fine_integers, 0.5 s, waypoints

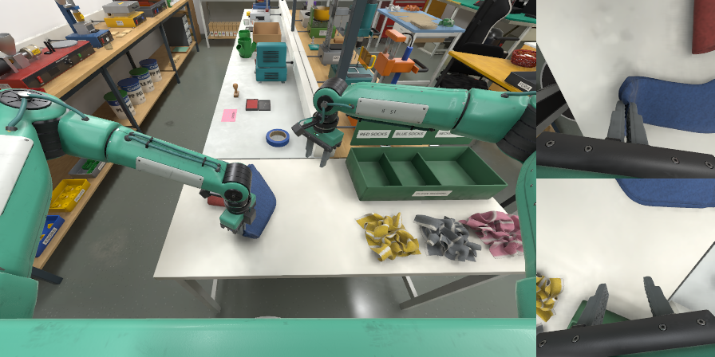R 619 -155 176, 0 0 -100, 77 64 0, 50. L 429 83 59, -6 4 -100, 89 -45 -7, 4. Base. Head 0 49. Camera 134 0 632, 66 0 -75, 0 -100 0
61915,-15503,17592,13310,28449,31,5042,42887,8269,5902,-26146,-16163,464,427,0,0,0,-13,8488

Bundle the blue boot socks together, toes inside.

61916,-15545,17564,13311,28452,36,5042,44642,7391,7023,-25406,-15688,1282,611,-5,7,2,-13,8482
